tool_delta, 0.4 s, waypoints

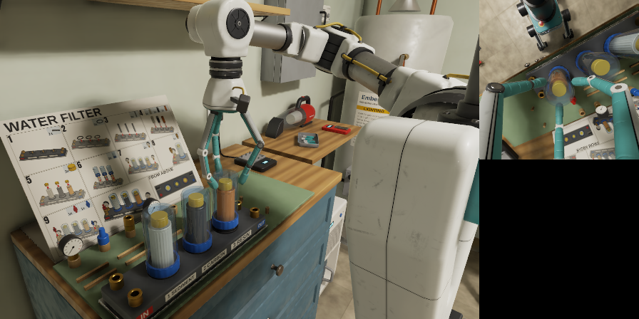R -23 272 568, 0 100 0, -99 0 12, 52, tips 0 -32 199, 28 16 199, -28 17 200. Base. Camera 433, 1 38 93, 100 -2 0

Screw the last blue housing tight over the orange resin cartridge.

R501499501500500584482t500514496i483491495m519488495 B500500500
